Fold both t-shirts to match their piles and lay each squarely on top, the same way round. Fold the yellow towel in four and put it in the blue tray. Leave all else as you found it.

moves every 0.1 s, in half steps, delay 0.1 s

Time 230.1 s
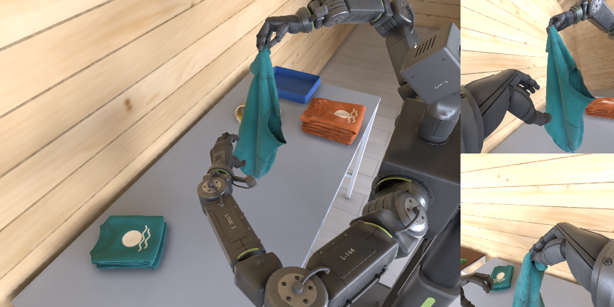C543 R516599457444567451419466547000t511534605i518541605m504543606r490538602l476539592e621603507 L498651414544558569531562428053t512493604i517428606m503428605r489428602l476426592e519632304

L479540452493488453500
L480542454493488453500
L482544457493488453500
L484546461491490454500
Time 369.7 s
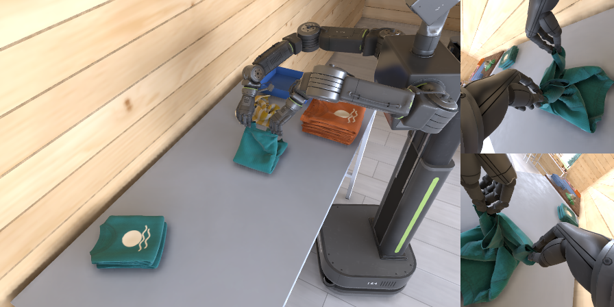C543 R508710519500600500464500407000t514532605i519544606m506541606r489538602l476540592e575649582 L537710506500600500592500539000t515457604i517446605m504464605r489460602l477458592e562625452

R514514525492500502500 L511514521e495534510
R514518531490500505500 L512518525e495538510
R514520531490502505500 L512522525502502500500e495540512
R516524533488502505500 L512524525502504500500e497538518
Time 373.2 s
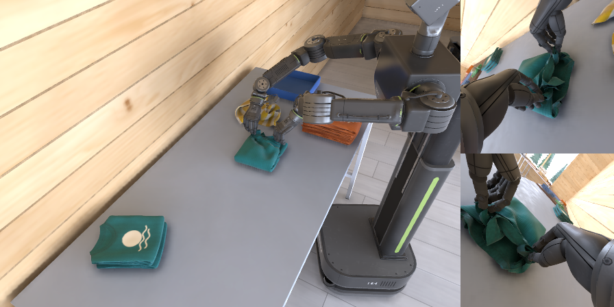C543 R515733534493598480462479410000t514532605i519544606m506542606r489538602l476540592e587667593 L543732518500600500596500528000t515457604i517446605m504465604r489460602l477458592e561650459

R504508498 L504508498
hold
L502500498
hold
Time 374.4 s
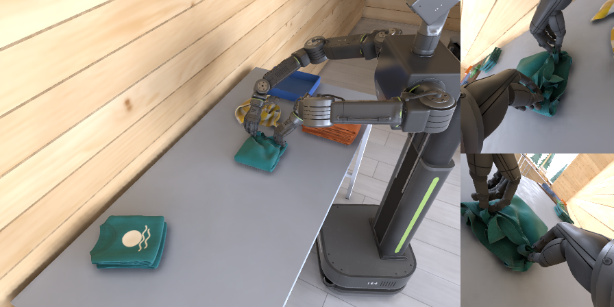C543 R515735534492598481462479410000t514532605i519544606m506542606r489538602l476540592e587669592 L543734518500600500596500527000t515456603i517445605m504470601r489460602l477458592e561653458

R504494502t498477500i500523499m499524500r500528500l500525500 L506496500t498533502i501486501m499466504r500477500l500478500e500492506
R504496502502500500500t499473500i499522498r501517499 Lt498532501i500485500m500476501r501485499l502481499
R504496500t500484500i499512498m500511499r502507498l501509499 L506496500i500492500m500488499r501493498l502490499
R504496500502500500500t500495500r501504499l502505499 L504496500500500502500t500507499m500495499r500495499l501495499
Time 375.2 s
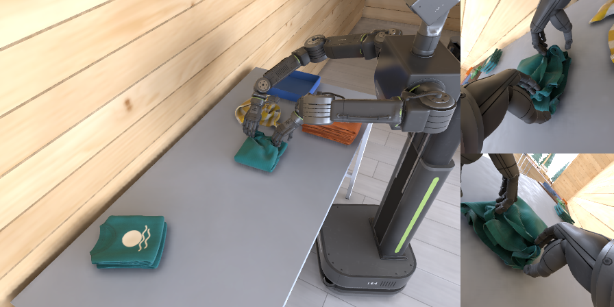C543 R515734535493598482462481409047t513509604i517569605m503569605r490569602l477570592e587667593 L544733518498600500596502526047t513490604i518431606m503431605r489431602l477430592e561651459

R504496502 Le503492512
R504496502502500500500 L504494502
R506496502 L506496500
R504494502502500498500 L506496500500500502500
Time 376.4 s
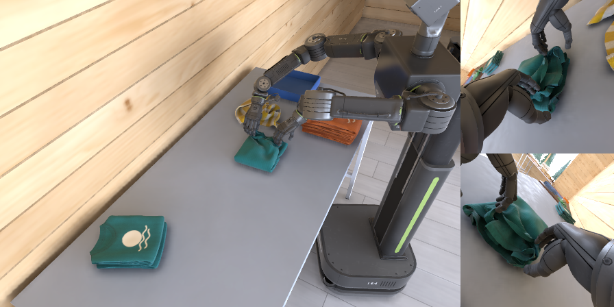C543 R516733536494599484462483409048t513509605i517570605m503569605r490570602l477572592e588666594 L545732519497600499597504525048t513491604i518430606m503431605r489430602l477428592e562649462

R501492486502500500500 L494492496498500506500l500498500e503486510
R501496490 L496494496498500506500e503490510
R502502494502500500500 L498498496498500506500e503494510
R502510496 L500504496498500506500e503500510
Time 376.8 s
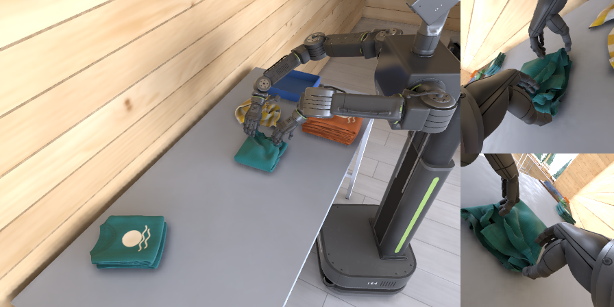C543 R516732534494599485462484409055t513506605i517573606m503573605r490573602l477576592e587665594 L544731519494600498597507525055t513494604i518427606m503427605r489426602l477425592e562647463

R502516496 L500510498498500506500e505502514
R502520498 L502518498498500506500
R502518498 L502522500498500506500
R504518498 L504524500
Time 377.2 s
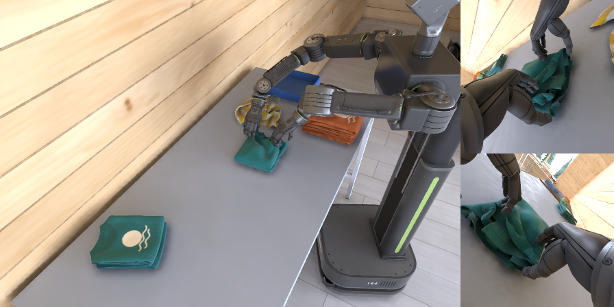C543 R516734534494599485462484409055t513506605i517573606m503573605r490573602l477576592e586666593 L543733518490599497596510525055t513494604i518427606m503427605r489426602l477426592e563647465

R504518500 L502522498
R502516500 L502520498
R502516500 L504520498
R502516500 L504520498
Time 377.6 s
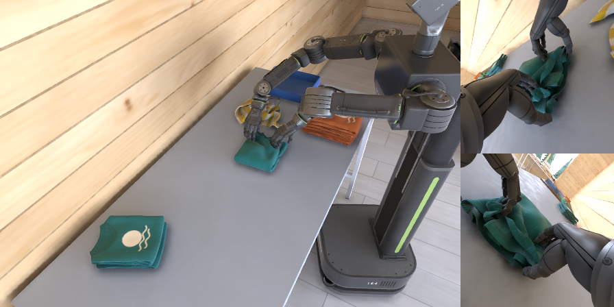C543 R516737534494599485462484409055t513506605i517573606m503573605r490573602l477576592e587668592 L543737519489599497596512525055t513494604i518427606m503427605r489426602l477426592e563650466

R504514500 L504518498
R504514500 L504516498e502522498
R504512498 L504514498
Ri500500499 L502510498
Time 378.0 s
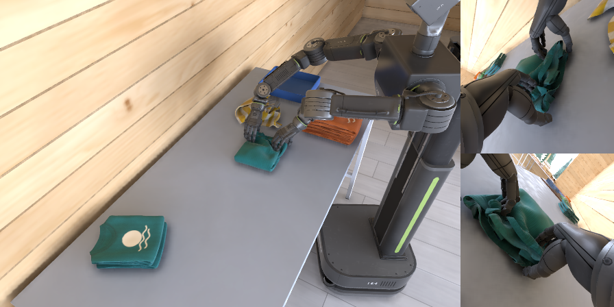C543 R516740534494599485462484409055t513506605i517573606m503574605r490573602l477576592e587670591 L544740519488599497596512525056t513494604i518426606m503427605r489426602l477426592e564653466

hold
R502508500
Ri501500500 Li500502499
Rt501500500
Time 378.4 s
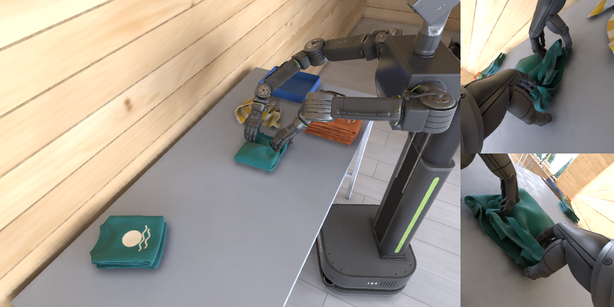C543 R516740534494599486462485409056t512505604i518574605m503574605r490573602l477576592e587670591 L544740518488599497596512525056t513494604i518426605m503426605r489426602l477426592e564654466

Rm500499500
Ri500499500 Lt500501501i500502500
hold
Li500502501
Ri500499501 Lm500501500
hold
Rt501499501
Lt500502500
Ri500499500
hold
Lt499502499
Rt501501500i500498500m500496500r500496500l500496500 Lt500499499i500504500m500504500r500504500l500502500
R502508498t500502499i500497499m500495500r500495500l500495500 L500508498t500497500i500505500m500505500r500505500l500504500
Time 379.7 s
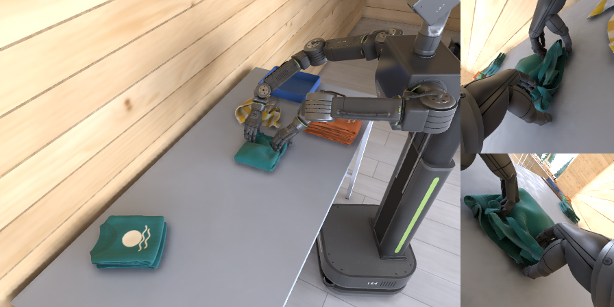C543 R516740534494599486462485409055t512506605i518573606m503574605r490573602l477576592e586670591 L544740518489599497596512525055t513494605i518427605m503427605r489426602l477426592e564654466

R502508496t500503500i500497500m500495500r500495500l500496500 L498506498t500494500m500505500r500505500l500503500
R500508492t500504500i500495500m500495500r500495500l500496500 L496506496i500505500m500505500r500505500l499500499
R500508492t500506500i500495500m500495500r500495500l500495500 L494508496i500505500m500505500r500505500l499498498
R499508492t500505500i500495500m500495500r500495500 L494508494t500494500i500505500m500505500r500505500e499510492
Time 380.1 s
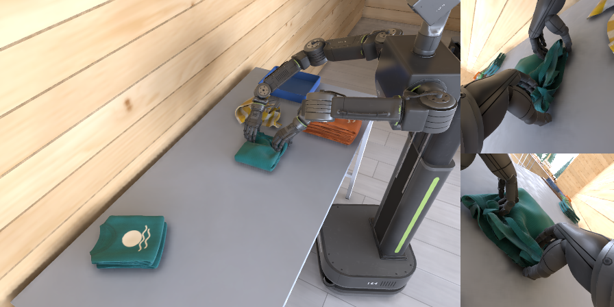C543 R516740534494599486462485409052t512505604i518570605m503569605r490568602l477570592e586670590 L544740519489599497596512525050t512493604i517430605m503431605r489432602l478432594e564654466

R499508492i500495500m500495500r500495500l500496500 L494508494t500494500i500505500m500505500r500505500l500493498e499514492
R499508492t501506500i500495500m500495500r500495500l500495500 L494508494i500505500m500505500r500505500e499514492
R499508492i500495500m500495500r500495500l500495500 L494508496t500494500i500505500m500505500r500505500e499510492
R499508492i500495500m500495500r500495500l500495500 L494508496i500505500m500505500r500505500
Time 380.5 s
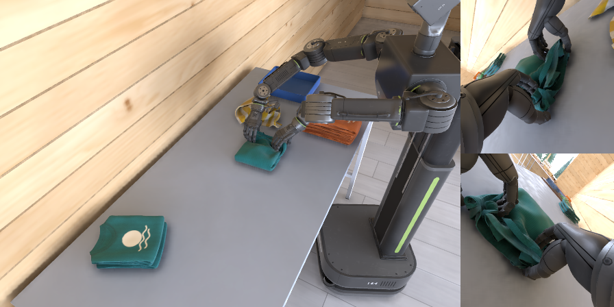C543 R516740533494599486462485409047t512505604i518566605m503565605r490561602l477564592e586670590 L543740518488599497596512525043t512490604i517434605m503435605r489437602l477425592e563655465

R500508492t500507500i500495500m500495500r500495500l500495500 L494508496t500495500i500505500m500505500r500506500
R500508492i500494500m500495500r500495500l500495500 L496508496t500495500i500505500m500505500r500506500
R500510492t500507500i500494500m500495500r500495500l500495500 L496508496i500505500m500505500r500506500
R500510492t500506500i500494500m500495500r500495500l500495500 L496508496t500496500i500505500m500505500r500506500
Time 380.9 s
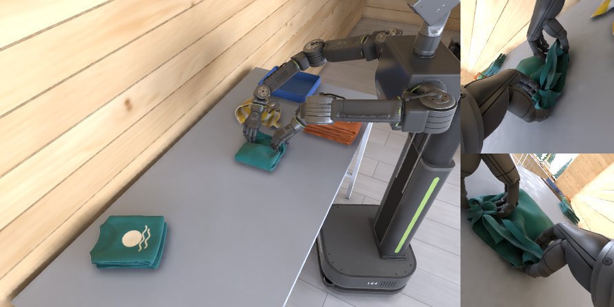C543 R515740532494599485462484409038t512510604i518561606m503560605r490555602l477557592e585671589 L541740518488599497596513525033t512485604i517439605m503440605r489443603l477424591e563656464

R500510494t500506500i500493499m500495500r500495500l500495500 L496508496t500496500i500505500m500505500r500506499e499510490
R500510494t500506500i500493499m500495500r500495500l500495500 L496510496t500496500i500505500m500505500r500507499e499512488
R500510494t500505500m500496500r500495500l500495500 L496510496t500496500i500505500m500505500r500507499e499512488
R500510494t500505500i500495500m500496500r500495500l500495500 L498510496t500496500i500505500m500505500e499510490
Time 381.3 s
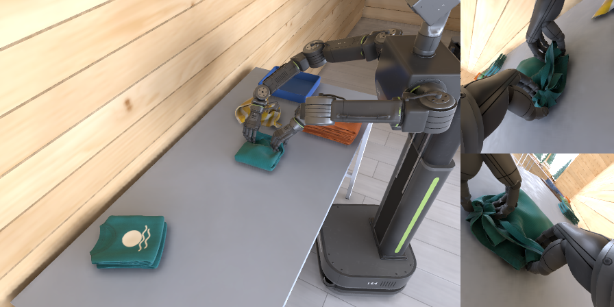C543 R515740531493599485462483409026t512517604i518556605m503555605r490549602l477551592e585671588 L540740518487599497596513525025t512481604i517443605m503445605r489448602l477424591e563656463

R500510496t500506500i500495500m500496501r500494500l500495500 L498510496t500496500i500505500m500505500r500506500e502514494
R500510496t500506500i500495500m500496501r500494500l500495500 L498512496t500495500i500505500m500505500r500506500
R500510496t500507500i500494500m500496501r500494499l500494500 L498512496t500495500i500505500m500506500r500506500
Rt500508500i500494500m500495500r500495499l500495500 L498512496t500495500i500500499m500506500r500507499
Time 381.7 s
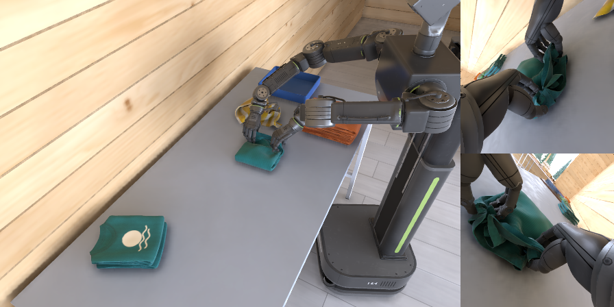C543 R514740530493599485462483409019t513520605i518552606m503551605r489543603l476545592e584671587 L539740517487599497596513525017t513478605i517447606m503449606r489453603l477424591e563657462

R502512498t500508500i500493500m500495500 Lt500494500i500499500m500504500r500507499
Rt499506499i500496499m500498500r500499500l501499500 Lt500493499m500500499
Rt501519494i499489496m500494498l501502500 Lt500492499r501502499
Rt502531487i498482492m501491496l500501500 Lt500492499
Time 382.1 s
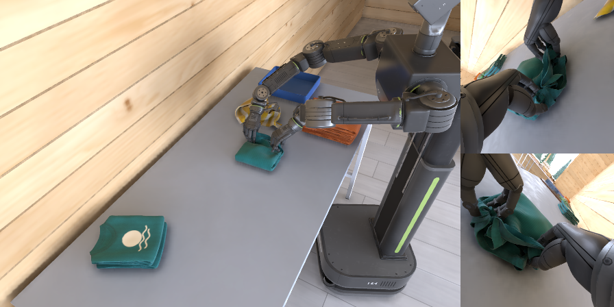C543 R514740529493599485462483409013t513523606i518549607m503548606r489540603l476540592e584671587 L539740517487599497596513525012t513475605i517449605m503453605r489458603l477424591e563657462

Rt504536483i498479491m501489495 Lt500496499i501500500r501497499l500501500
Rt503533484 Lt501484494i500507498m501505499
Rr501498499 Lt502473487i499513495m501508497l500502501
Lt503468484i499516494m501510496r500503498l500502501
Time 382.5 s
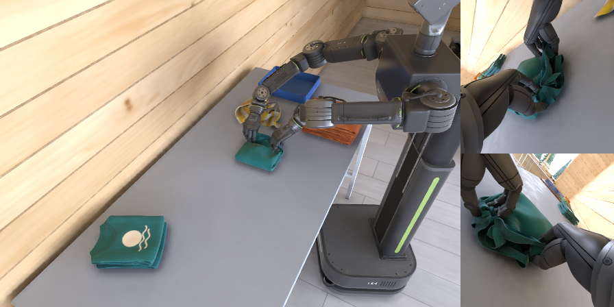C543 R514740529493599485462483409006t514529604i519547606m504548605r489541603l476541592e584671587 L539740517488599497596513525009t513472605i518449605m503452605r490456602l477425592e563658462

Ri497479490m500489495l500499500 Lt503472485
Ll500501500
Rr500497499 Ll501500500
Rm500489495
Rt503532483
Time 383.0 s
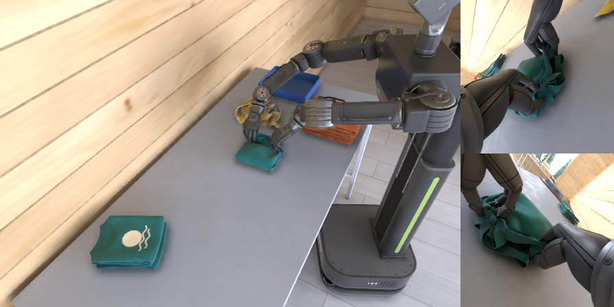C543 R514740529493599485462483409005t514529604i519547606m504547605r489541603l476540592e584671587 L539740517488599497596513525004t514467603i518450604m504452605r489457601l477428593e563658462

R502506500504500498500 L502504498
R502498500506500498500 L502494498502500496500
R502486498510500495500m501489495 L502484496502500494500
R500474498510500495500 L500472496501500492500i499515494
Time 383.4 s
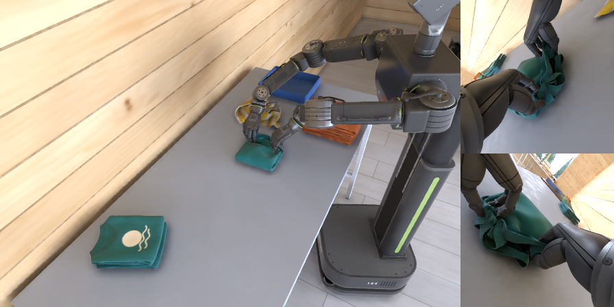C543 R514739529494599486462485409005t514530604i519547606m503547605r489540603l476540592e584670587 L539740517488599497596512525003t514467603i518450605m504452605r489457601l476427592e563657462

R500464494512500495500 L500462494501500492500
R500458492510500495500 L500458492503500492500
R501454490510500495500e482458497 L499456492503500492500t503473485
R499454490510500495500 L497456490501500492500e491466477
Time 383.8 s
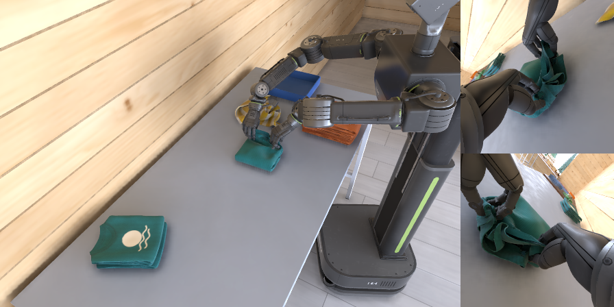C543 R514734529497600492462491408004t514530604i519547606m504546606r489540603l476540592e582665588 L539734517493600498597507525003t514467603i518450605m504453605r489457601l476427592e562654459

R497456488510500497500 L495456490501500492500
R497458488510500497500 L495458488501500492500
R497462486510500497500 L495462488501500492500
R499466488508500496500 L497466488502500494500e495466486
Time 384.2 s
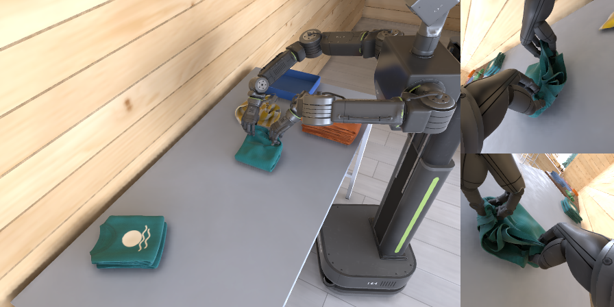C543 R513727528498600497461497408004t514530604i519547606m504546605r489540603l476540592e580659588 L538727515497600499597503525003t514467603i518451605m504453605r489457601l476427592e560649455

R499474490506500498500 L497474490502500496500
R500484494504500498500
hold
hold
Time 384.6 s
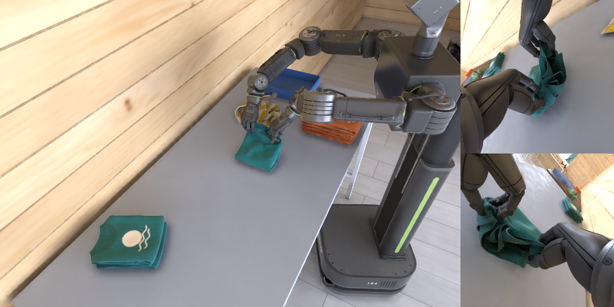C543 R513724526500600500461500408004t514530604i519547606m504546605r489540603l476540592e578655587 L537724514500600500597500525003t514467603i518451605m504453605r489457601l476427592e559644453

hold
R500486492 L500486494e500482498
R495474486 L499474490e502460502
R491462483 L497462484e502452496
R489456483 L497458484e504448494
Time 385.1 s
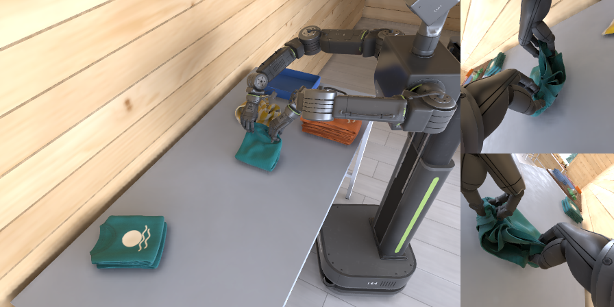C543 R512722526500600500461500408004t514530604i519547606m504546605r489540603l476540592e578654586 L537722514500600500597500525003t514467603i518451605m504453605r489457601l476427592e560641453

R489450483 L495450482e505442490
R491448485 L495448482e507442492
R493446488500502500500 L495446482500502498500
R496442492500504500500 L493444482500504498500
